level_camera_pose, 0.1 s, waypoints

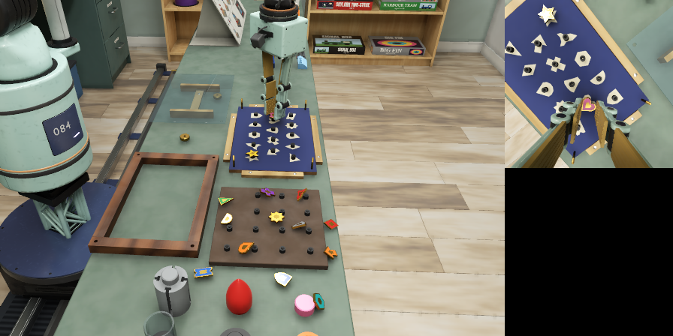R 59 543 1001, -1 100 0, -65 0 76, 26. Base. Camera 589, 0 60 80, 100 0 0
R515636500499600500435500576026 B500500500

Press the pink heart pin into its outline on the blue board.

R515639500499600500435500576000
